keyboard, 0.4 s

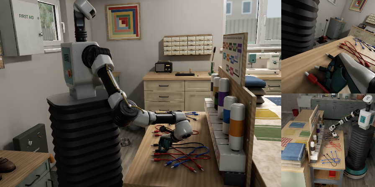R 88 597 1175, -36 93 2, -23 -11 97, 0, tips 18 36 105, 19 52 108, 7 44 64, -10 41 58, -21 40 52. Base. Camera 593, -1 22 98, 100 4 0

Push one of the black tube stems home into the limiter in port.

> d6 r46 s2 k4 e3 j1 middle 0 1 -1 ring -1 1 -1
